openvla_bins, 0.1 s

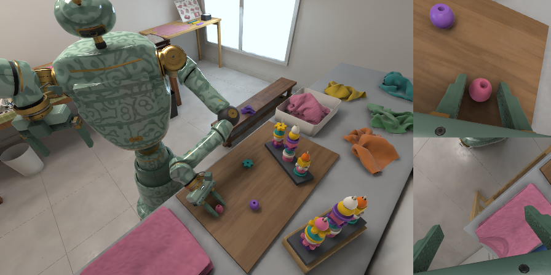R -393 27 555, 9 72 68, 97 -21 10, 110. L 45 266 738, 67 73 12, -55 60 -58, 42. Base. Camera 733, -9 -73 -68

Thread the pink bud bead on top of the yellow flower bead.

128 128 128 128 128 128 255 128 128 128 128 128 128 51 128 128 128
